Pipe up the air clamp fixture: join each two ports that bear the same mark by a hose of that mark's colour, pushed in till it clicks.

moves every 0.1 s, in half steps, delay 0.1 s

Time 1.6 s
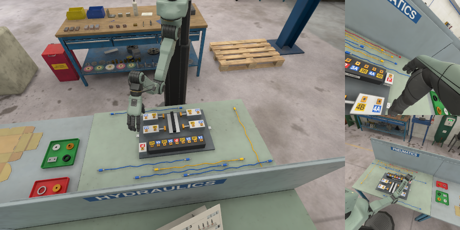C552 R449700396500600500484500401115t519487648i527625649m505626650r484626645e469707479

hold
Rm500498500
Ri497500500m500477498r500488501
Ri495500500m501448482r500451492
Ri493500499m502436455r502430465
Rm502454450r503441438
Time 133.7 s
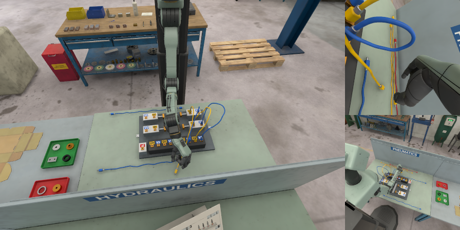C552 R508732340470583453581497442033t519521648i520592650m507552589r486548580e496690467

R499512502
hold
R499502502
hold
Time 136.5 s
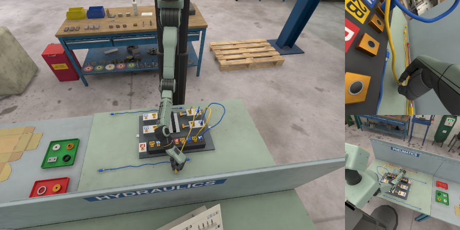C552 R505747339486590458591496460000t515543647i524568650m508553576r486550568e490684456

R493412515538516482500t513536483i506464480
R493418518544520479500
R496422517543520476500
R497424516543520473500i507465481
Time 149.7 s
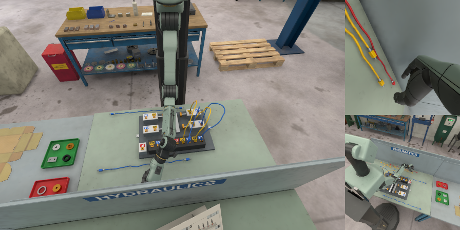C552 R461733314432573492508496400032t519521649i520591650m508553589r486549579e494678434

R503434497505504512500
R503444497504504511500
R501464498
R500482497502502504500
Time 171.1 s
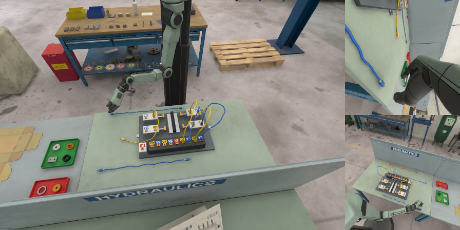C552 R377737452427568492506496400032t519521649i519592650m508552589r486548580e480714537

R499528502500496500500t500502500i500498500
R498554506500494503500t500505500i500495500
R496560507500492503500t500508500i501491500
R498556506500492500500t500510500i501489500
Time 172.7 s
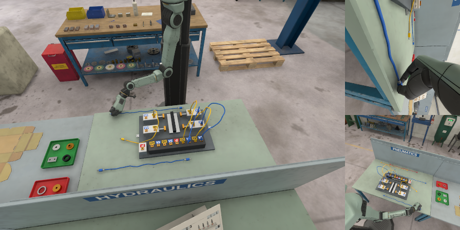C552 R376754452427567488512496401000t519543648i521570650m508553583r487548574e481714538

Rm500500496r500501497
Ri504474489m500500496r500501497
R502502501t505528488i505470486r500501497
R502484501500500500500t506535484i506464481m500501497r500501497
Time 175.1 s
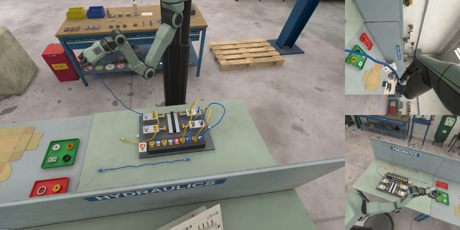C552 R368633447418557509471474408001t522542649i522569650m508554575r486552567e445683496

R479428428494516498500t501518494m500500501
R475462401494514501500t502522492i503479492
R473488386494510501500t503526490i504476489
R473500386494510501500t504529488i505472487
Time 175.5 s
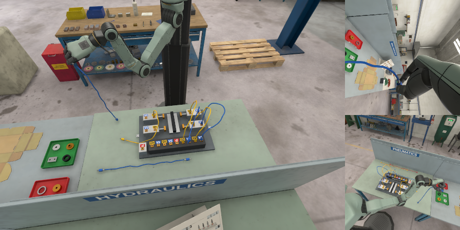C552 R364623431421559515461471412000t521542648i521569650m508554575r486552567e443671484

R473502392493510499500t505535485i507467484
R475502399493508499500t505538482i507464481
R477502405496506499500
R479504412496504499500
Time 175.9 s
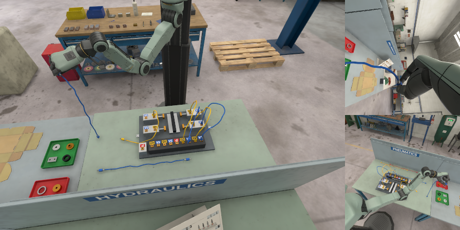C552 R357623406424562520453469417000t520543648i522569650m508554575r486552567e446655471

R480504424496504499500
R484504432497504500500
R484502435497504500500
R486510439496502499500
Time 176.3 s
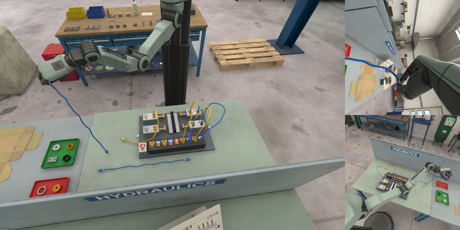C552 R353623390426563523448468421000t520543648i522569650m508554576r486552567e446641465

R489522444494500495500
R491532448495498493500
R491532451494498495500
R497558463492494491500
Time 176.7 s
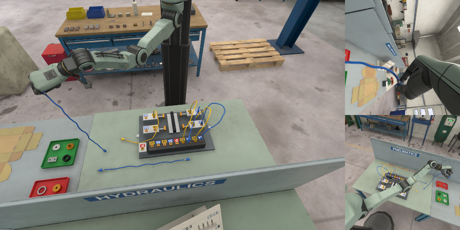C552 R351627379429566522446468422000t520543648i522569650m508554576r486552567e446628462

R505594478490486484500
R508620491488484480500
R509622495487484478500
R511620496487482478500
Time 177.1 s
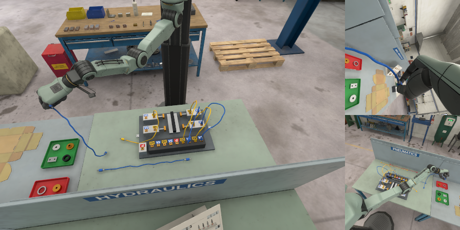C552 R353651375437577509450469420000t520543648i522569650m508554576r486552567e445642466

R513618497490482478500t506534485i506467484
R514618496491484477500t506537482i507464481
R512618495489484475500
R509618495489484475500
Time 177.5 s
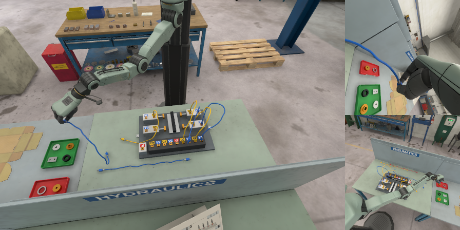C552 R357677373451587496455470416000t520543648i522569650m508554576r486552567e443654472

R509618495492486475500
R517614501492486475500
R529608512490482471500
R539582525492484472500
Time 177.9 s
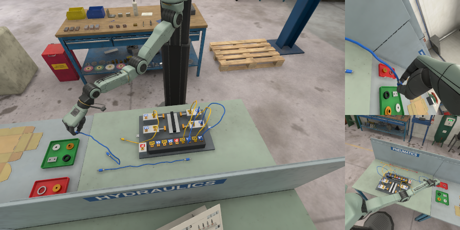C552 R362703373470594485460474412000t519543648i522569650m508554576r486552567e440660478

R547538534494488479500
R553514539496490483500
R556510542497492482500
R566510549498490477500
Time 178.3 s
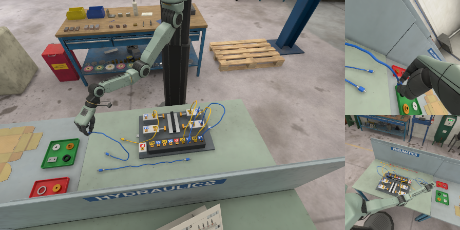C552 R374709381485597480463475411000t519543648i522569650m508554576r486552567e444674486

R575510557498488475500
R581510565496488473500
R589510569496488471500
R593510570500486469500
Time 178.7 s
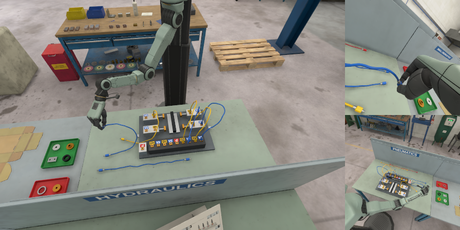C552 R393711394505597476466479408000t519543648i522569650m508554576r486552567e450689498

R593510570500486469500
R590512570501488467500
R593514570501488467500
R593512570501488467500
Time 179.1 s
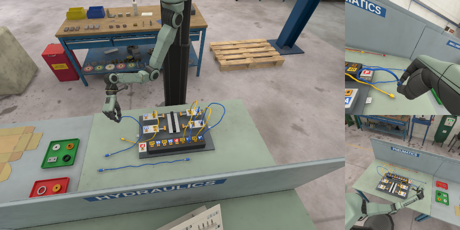C552 R415713410529593476471485405000t519543648i522569650m508554576r486552567e458699510

R591512568503488466500
R591514568505488465500
R590520567505488465500
R578538557507490467500
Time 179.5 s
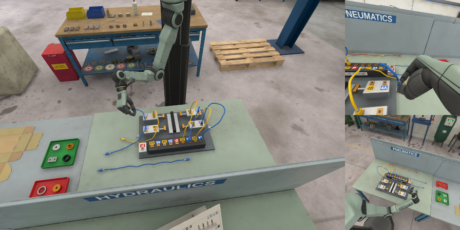C552 R433715423549585480476492403000t519543648i522569650m508554576r486552567e464705518

R559556544509494474500
R535560527507496482500
R514550509t507532486i506468484
R502530501t507526490i505473488m500500499
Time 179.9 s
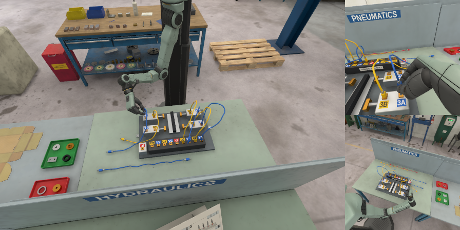C552 R445727432563576486479500402000t519543648i522569650m508554576r486552567e472710527

Rt506519493i503480492r500501499
Rt505517494i503483493
Ri503483494
Rt503517495m500500501r500499501
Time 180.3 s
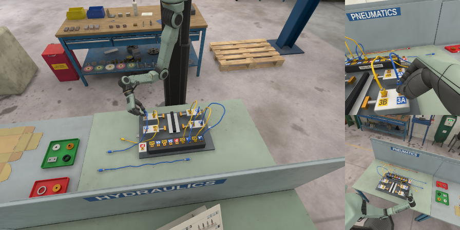C552 R445728432563576486479500402000t521543648i521570650m508554575r486553566e472710527

Rt502517495
hold
R500504500500500497500
R499512502497500495500
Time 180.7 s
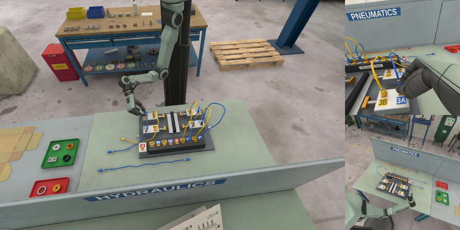C552 R445729432564576486479500402001t521542649i522570650m508554576r486552567e472710527

R499516502495500493500
R500516503495500493500
R500514503
R500514503498500499500t501517494i503482493
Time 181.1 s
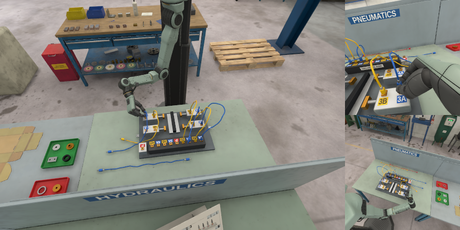C552 R445732432567573484479498402001t521542649i522570650m508554576r486552567e472710528

R500510500
R500504497
Rt501519493i504480492
R504502498t501523491i504477490
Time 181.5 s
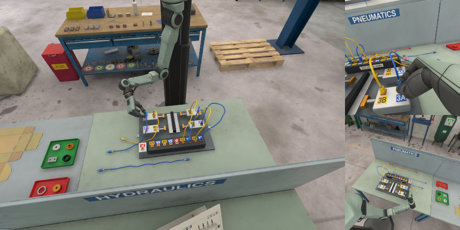C552 R445733432567572484479497402001t521542649i522569650m508554576r486552567e472710528

R504502501t502527489i505473488
R502502504t502530487i505470486
R501502506t503534485i507466483
R499502504t504537483i508463481
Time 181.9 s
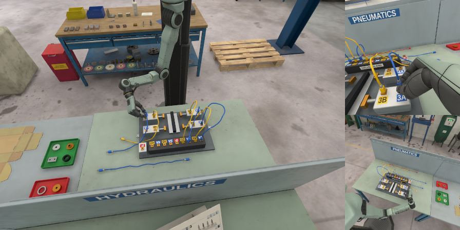C552 R445733432567572484479497402000t520543648i522569650m508554576r486552567e473711528

R497502500i507463480
R497502497
R498506499
R503514500
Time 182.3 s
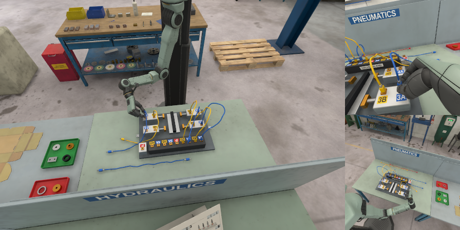C552 R445733432567572484479497402000t519543648i522569650m508554576r486552567e473710528

R504516501
R504514501
hold
hold
R503518503
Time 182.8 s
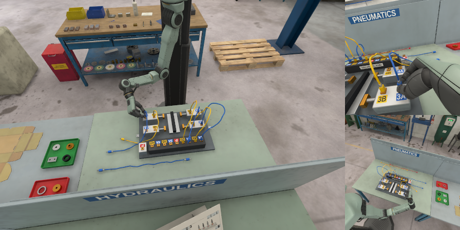C552 R445734432567572483479497402000t519543648i522569650m508554576r486552567e473711528

R505524504
R508528506
R509530508
R510530506
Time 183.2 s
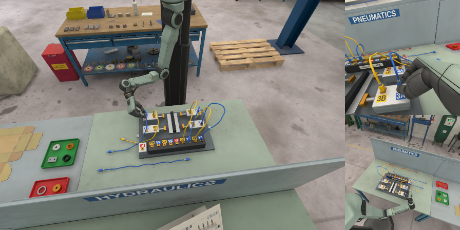C552 R445735433567572482479496402000t520544648i522569650m508555576r486552567e473711529

R513532503
R510532501
R507528501
R506526505
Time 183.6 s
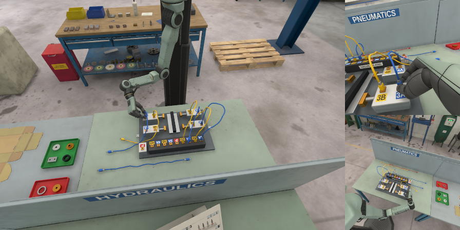C552 R445736433567572482479496402000t521544648i522570650m508555576r486552567e473711529

R506528508
hold
R510528506
hold
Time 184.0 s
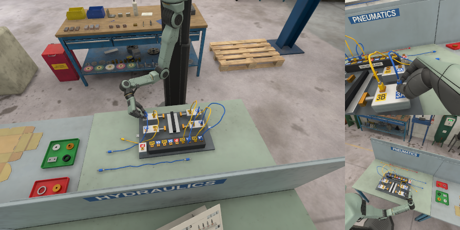C552 R445736433567572482479496402000t522545648i522571650m508555576r486552567e473711529

hold
R506512502
R501500498
R501498498
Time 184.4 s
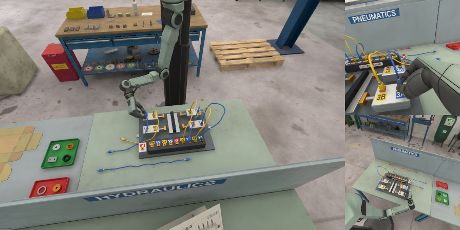C552 R445736433567572483479497402000t521545648i522571650m508555576r486552567e473711529

R500496500
hold
Rt504532485i507465483
Rt505536483i508462481
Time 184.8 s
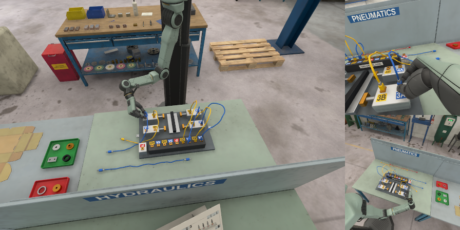C552 R445736433567572484479498402000t520545648i521571650m508555576r486552567e473711529

hold
Rt503528488i505471487
R499500502t501510497i502489497
Rt500499500i499500500
R497498500i499500500
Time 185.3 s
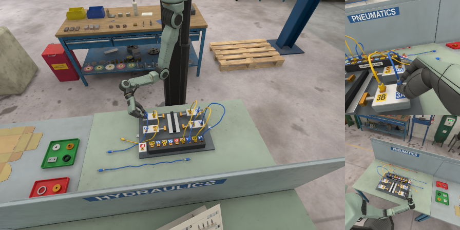C552 R445736433567572484479497402001t521544648i522572651m508555576r486552567e473711529

R493494502t499499499i499500499
R486486504t500500499i500500499
R479480506t500498500i499502499
R474470507502500504500t500493500i499506499m500498503r500499503
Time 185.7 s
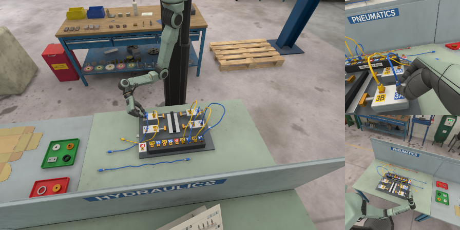C552 R442733433567572484479497402003t520542647i521573650m508555576r486552567e471710528

R472458505502498510500t500489501i499509500m500499504r500499506
R475438495505496522500t500487501i499511500m500499509r500499506
R482420485509494536500t499488501i499510500m500501506r500499507
R495416472511492546500i499506500m500500503r500499506
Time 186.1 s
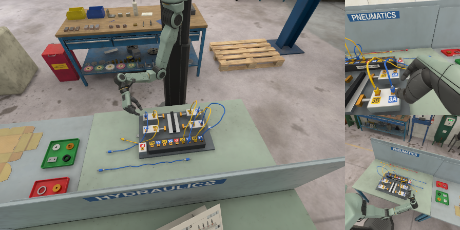C552 R437722433557581487481498402019t520530648i520584650m508553583r487550573e468708525

R502424463512492549500m500500503r500498505
R492444462508492546500m500500503
R479468466507492542500
R474488475506494531500m500500503
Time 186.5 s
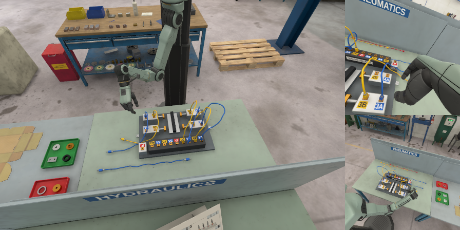C552 R433708425522597497488499401027t519525649i519588650m508553587r487548579e464703511

R477496484503496521500
R486500491501498511500
Rm500500501
hold
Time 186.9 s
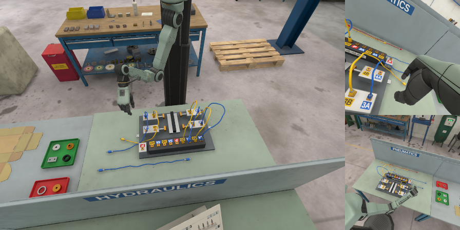C552 R429708423512599499490500401027t519524649i519588650m508553589r487548579e464701509

hold
R500498500
R500490500e500490500
R500474500e500474500
R500458500e498462499
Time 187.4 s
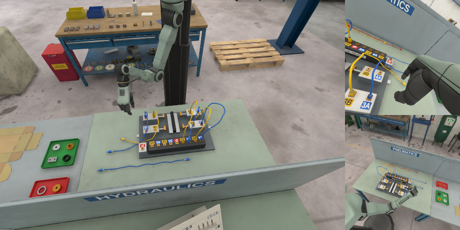C552 R429706423513599499490500401027t519524649i519588650m508553589r487548579e464699509

R502452501e498458496
R502454501e500458497
R500460500e500458500
R500472500e505462504
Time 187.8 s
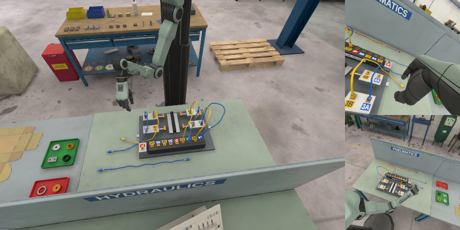C552 R429697423512599499490500401027t519524649i519588650m508553589r487548579e463692508

R500488500e505480504
hold
hold
hold
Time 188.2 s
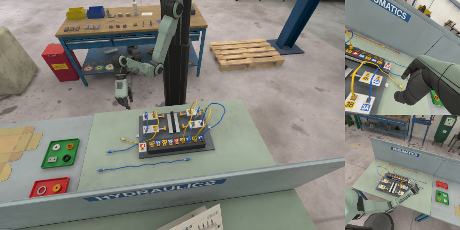C552 R429693423513599499490500401027t519524649i519588650m508553589r487548579e464687509

hold
hold
B505500501
B514500502
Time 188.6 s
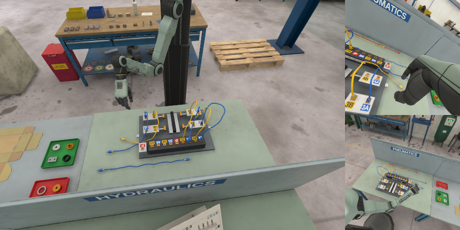C552 R429693423512599498490500401027t519524649i519588650m508553589r487548579e464687508

B524500504
B533500507
B540500509
B547501510
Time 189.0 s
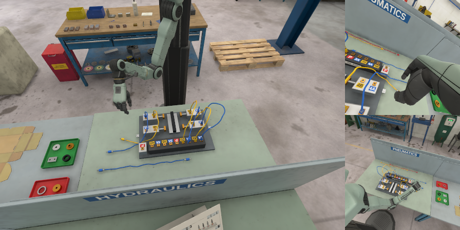C552 R429693408513599499491500400027t519524649i519588650m508553589r487548579e463687494

B552501510
B556501508
B558501508
B559501509
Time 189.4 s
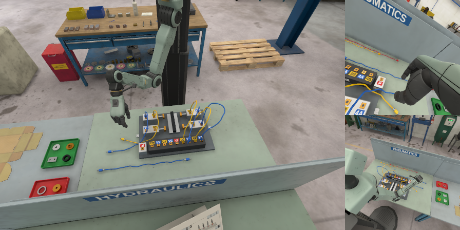C552 R432693381513599499494500400027t519524649i519588650m508553589r487548579e463687469

B558500508
B554500508
B549501509
B544501508
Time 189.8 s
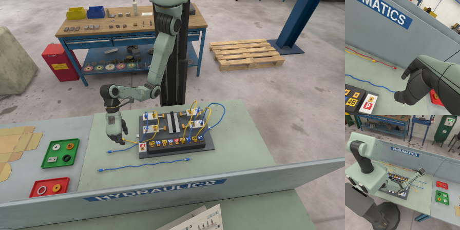C552 R434693355513599500497500400027t519524649i519588650m508553589r487548579e463687443

B537500504
B529500503
B519500504
B509500502
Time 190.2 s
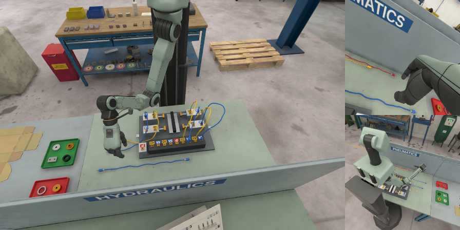C552 R435693340513599500498500400027t519524649i519588650m508553589r487548579e463687429

hold
hold
hold
hold
